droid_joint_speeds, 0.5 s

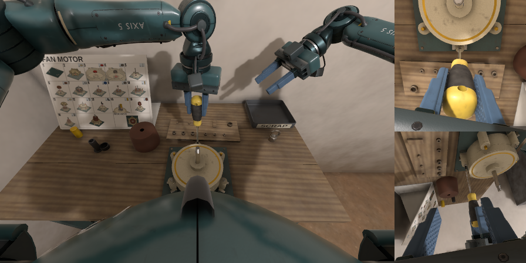R joints 100 49 -97 72 -35 87 97, 507 -205 255, -20 72 -66, -97 -26 1, 52. L joints 107 15 -95 92 -73 89 -118, 430 1 218, -2 -1 -100, 24 97 -1, 32. Torso joints 386. Base. Head 0 49. Camera 107 0 492, 66 0 -75, 0 -100 0

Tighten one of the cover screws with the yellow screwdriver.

[0.00, 0.00, 0.00, 0.00, 0.00, 0.00, 0.00, 0.52, 0.09, -0.06, -0.03, -0.10, 0.10, -0.02, 0.97, 1.00, 0.000, 0.000, 0.000, 0.000, 0.00, 0.00]
